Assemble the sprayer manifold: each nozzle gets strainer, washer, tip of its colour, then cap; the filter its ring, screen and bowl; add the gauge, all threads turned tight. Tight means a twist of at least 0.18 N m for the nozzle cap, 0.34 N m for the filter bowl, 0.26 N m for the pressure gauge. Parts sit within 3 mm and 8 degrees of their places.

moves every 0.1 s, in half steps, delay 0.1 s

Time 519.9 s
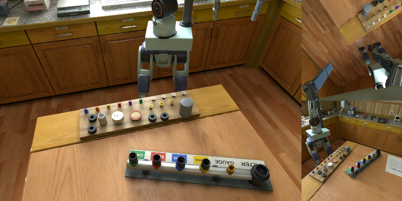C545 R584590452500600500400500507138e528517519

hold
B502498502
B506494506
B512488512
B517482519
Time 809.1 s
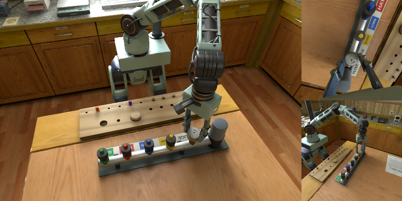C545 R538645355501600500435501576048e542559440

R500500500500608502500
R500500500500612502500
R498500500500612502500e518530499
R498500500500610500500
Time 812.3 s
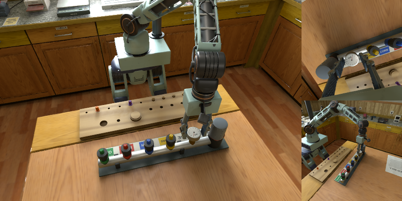C545 R538645355501600500403501476058e537554439

R500498500500388500500e475482494
R498498500500390500500
R502500500500390500500
R500500500500390500500e474486492
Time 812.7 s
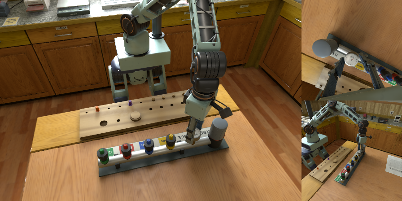C545 R538645355500600500455500411058e532550438

R500500500500398500500
R500500500500406500500
R498500500500428500500
R500500500500454500486
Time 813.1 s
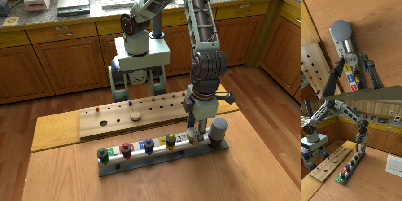C545 R538645355500600500527500404058e526547436

R502500500500476500500
hold
hold
hold
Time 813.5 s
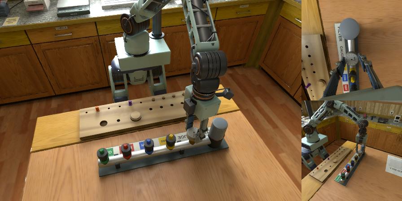C545 R538645355500600500542500409048e524546436

hold
R502500498500502500494
Re506502501
hold
hold
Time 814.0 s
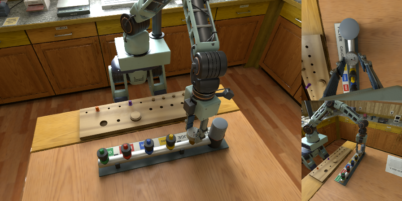C545 R538645355500600500542500409047e524546436

hold
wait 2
R502500498500530500500
R502500498500564500500
R502500498500588500500e525514506
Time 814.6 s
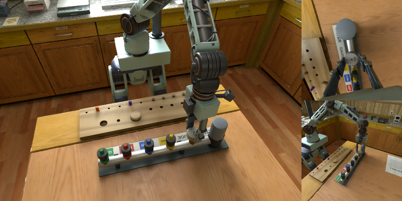C545 R538645355500600500528500404047e525546436

R502500498500606500500
R502500498500610500500
R502500498500614500500e529518508
R502500498500614500500
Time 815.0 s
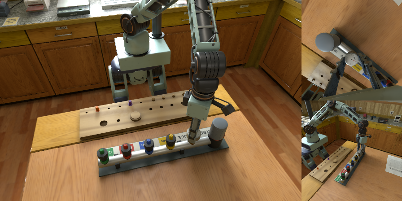C545 R538645355501600501453501412047e530549437

R501500496500616502500
R501500496498616502500e531524507
R499500496498614500500
R499500496498614500500e528524508
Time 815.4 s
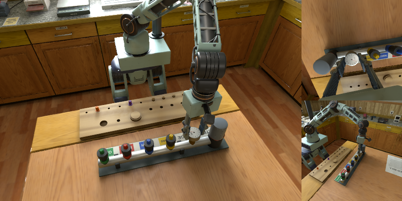C545 R538645355501600501403501478047e536553439

R499500496498614502500
R499500496498614502500
R499500496498614502500e527526506
R499500496498614502500
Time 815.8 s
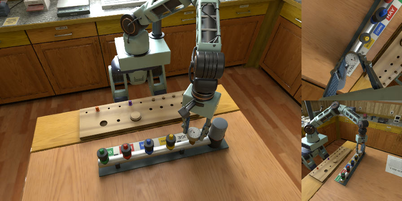C545 R538645355502600501419501558047e541558440

R499500496498614502500
R499500496500612502500e522532501
R499500496500614502500
R499500496500616502500
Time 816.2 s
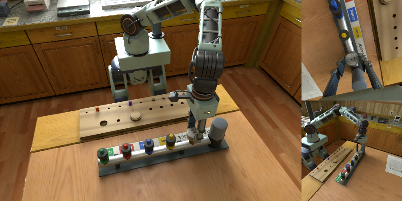C545 R539645355502600500490500600047e546563441

R498500498500614502500e518530499
R498500498500612502500
R498500498500610502500
R500500498500606500500e512526498
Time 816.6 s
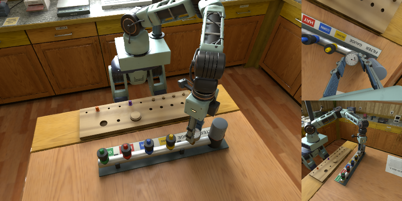C545 R539646355501600500568499573047e550569441

R500500498500598500500
R500500498500574500500
R500500498500550500510
R500500498500526500500
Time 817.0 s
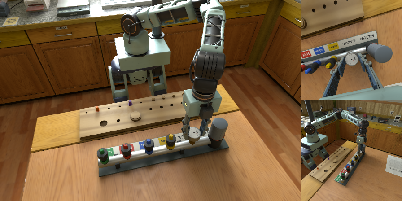C545 R538646355501600501598499518048e552573441

hold
hold
R500500500500494500500
R500500500500470500500e502502502
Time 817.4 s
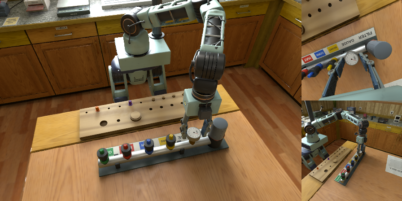C545 R538646355501600501599499512057e552573441

R500500500500440500500
R500500502500414500500
R500500500500398500500e490478502
R500500500500392500500
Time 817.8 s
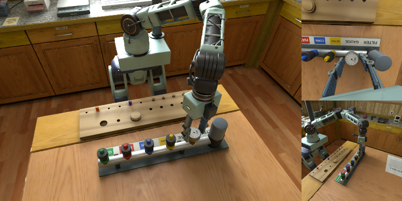C545 R538646355501600500581499559058e551571441

R500500500500390500500e488478500
R500498500500388500500
R500500500500388500500e484476500
R500500500500390500500
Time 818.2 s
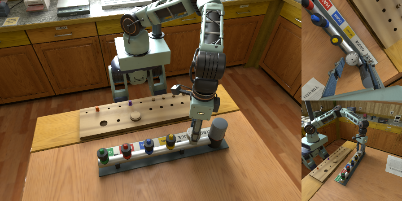C545 R538646355500600500509500600057e548566441

R500500500500390500500e484476498
R500498500500390500500
R500500500500388500500e481478497
R500500500502390500500
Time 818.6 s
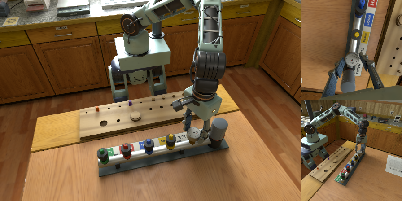C545 R539646355500600500431500572058e544560441

R500500500502390500500
R500498500500390498500e479476497
R500498500500388498500
R500502500500390500500
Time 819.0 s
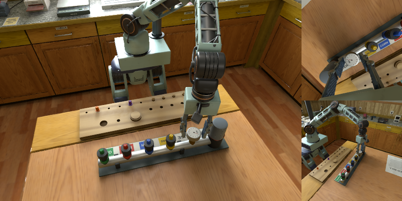C545 R538645355501600500400501496057e539555440

R500500500500390500500e475482496
R500498500500390500500
R500500500500388500500
R500500500500390500500e477482493
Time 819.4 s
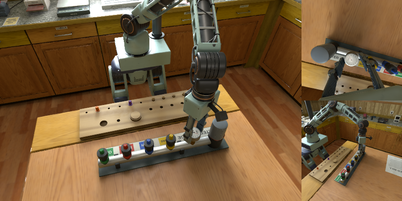C545 R538645355501600500437501422058e533551438

R500500500500392500500
R500500500500396500500
R500500500500404500500e479490493
R500500500500430500500
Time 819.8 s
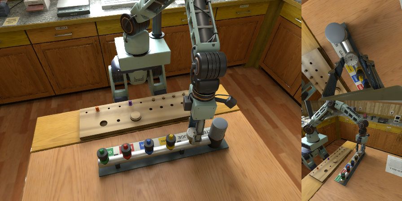C545 R538645355500600500512500401057e527547436

R500500500500452500486
R500500500500476500500
hold
hold
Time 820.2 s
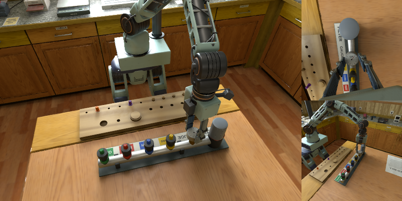C545 R538645355500600500542500409048e525546436

hold
R502500498500500498494
hold
hold
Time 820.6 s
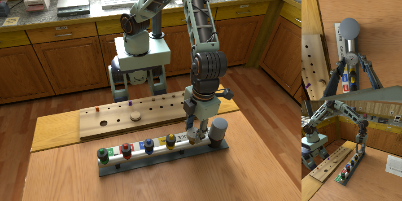C545 R538645355500600501543500410047e525546436

R502500498500532500500
R502500498500564500500
R502500498498588500500e526512508
R502500498498606500500
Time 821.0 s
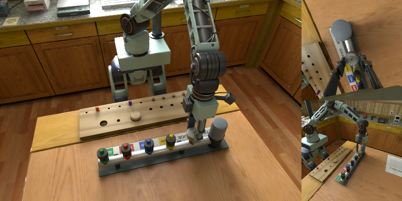C545 R538645355501600501513501401047e526547436

R502500498500614500500
R502500498500614500500e531520507
R502500498498612502500
R501500496500614502500
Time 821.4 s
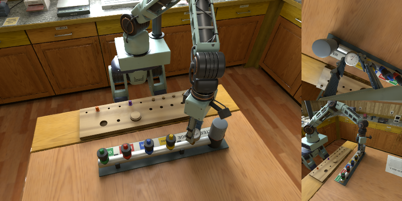C545 R538646355501600501435501424047e532550438

R501500496498612500500e529522506
R501500496498612500500
R501500496498614502500
R499500496498612502500e528526508
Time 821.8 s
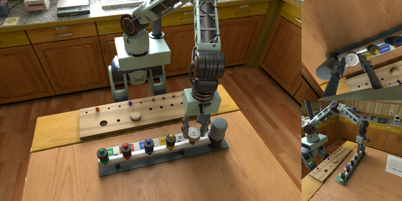C545 R538646355501600501400501498047e538554439

R499500496498614502500
R499500496498614502500
R499500496498614502500e527530504
R499500496500614502500
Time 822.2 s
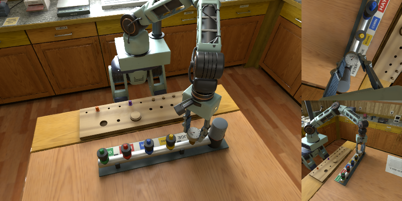C545 R538646355502600501433501574047e542559440

R499500496500614502500
R499500496500614502500e522530501
R499500496500614502500
R497500496500614502500
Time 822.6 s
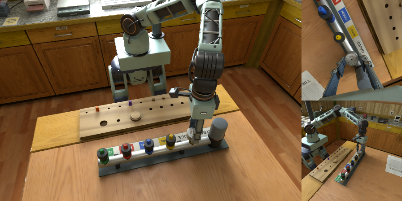C545 R539646355501600500512500599047e547565441

R498500498500612502500e516530500
R498500498500614502500
R498500498500606500500
R498500498500598500500e510524498
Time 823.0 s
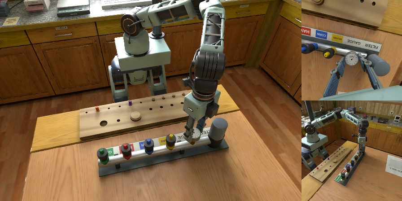C545 R539646355501600500582499557047e551570441

R500500498500572500500
R500500498500548500510
R500500498500526500500
hold
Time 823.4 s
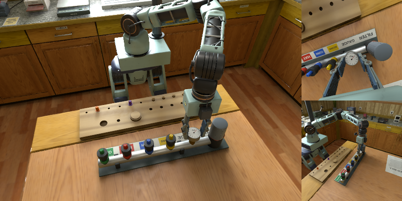C545 R538646355501600500599499513052e552574441

hold
R500500502500494500500
R500500500500470500500
R500500500500442500500e496490499
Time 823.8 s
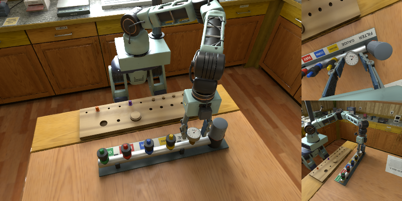C545 R538646355501600500599499516057e552574441

R500500500500416500500
R500500500500400500500e492482501
R500498500500392500500
R500500500500392500500
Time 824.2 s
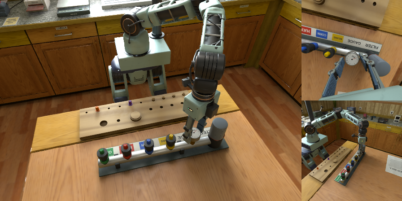C545 R538646355501600501567499574057e551571441

R500500500500390500500e488478500
R500500500500390500500
R500500500500390500500
R500498500500390500500e484478498
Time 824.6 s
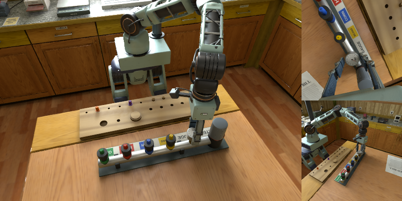C545 R539646355501600500491500600057e548565441

R500498500500390500500
R500500500500392500500
R500500500502390500500e479478495
R500500500502392500500
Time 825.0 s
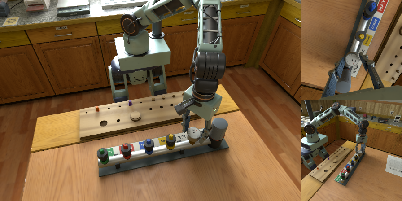C545 R538646355500600500420500559057e543559440

R500500500500392500500e479478497
R498500500500390498500
R500500500500390500500e477480495
R500500500500390500500
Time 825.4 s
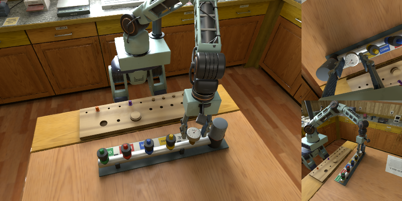C545 R538646355501600500402501481057e538555439

R502500502500388500500e477482495
R500498500500392500500
R500500500500390500500
R500500500500390500500e474484492
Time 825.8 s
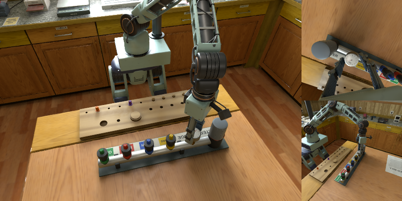C545 R539646355500600500449500414057e533551438

R500500500500392500500
R500500500500394500500
R498498500500398500500e477488493
R500500500500406500500
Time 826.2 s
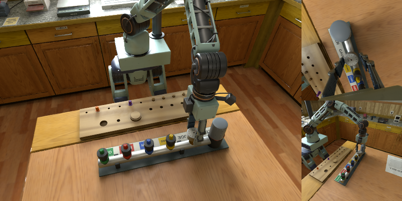C545 R538646355500600500530500404057e526547436

R502500500500430500500
R500500500500454500486
R500500500502478500500
hold
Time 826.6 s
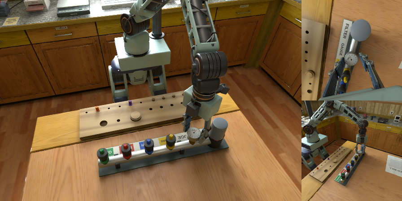C545 R538646355500600500570500429052e523545435

hold
hold
R500500498498500500494
hold
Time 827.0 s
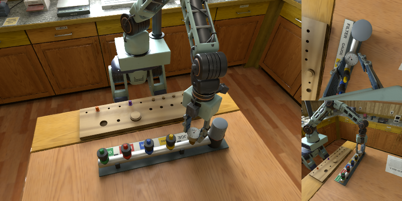C545 R538646355500600501571500429047e522545435

hold
R500500498500532498500
R500500498500564500500e521508507
R500500498498588500500
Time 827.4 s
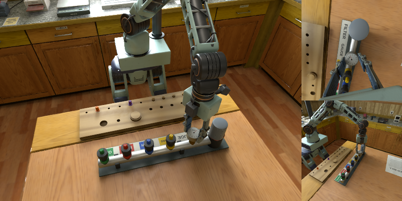C545 R538646355501600501559500419047e523545435

R500500498498604500500
R502500498498612500500e530516510
R502500498498612502500
R502500498500610502500
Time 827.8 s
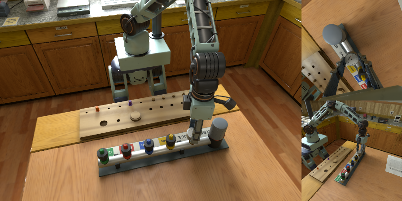C545 R538646355501600501484501401047e528548437

R502500498498610500500e531518507
R500500498498610500500
R502500498498610500500
R499500496498610502500e529522508
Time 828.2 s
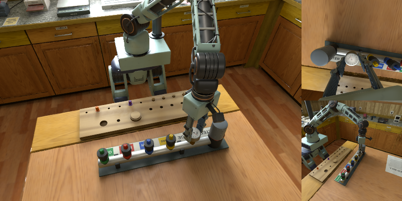C545 R538646355501600501416501446047e534552438

R499500496498606502500
R500500500500460500500
hold
R498500502500456498494
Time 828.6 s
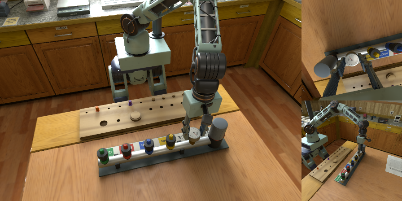C545 R538646355501600501406501465048e537554439

hold
R498502502
R498502502502508500500
R498502502500522500500
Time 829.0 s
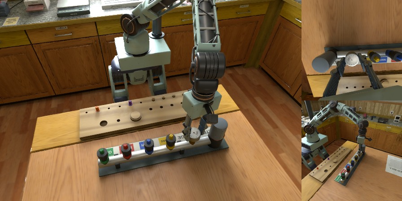C545 R538646355501600500409501458047e536552439

R498502502500530500500
R498502502502528500500
R498502502502520502500
hold
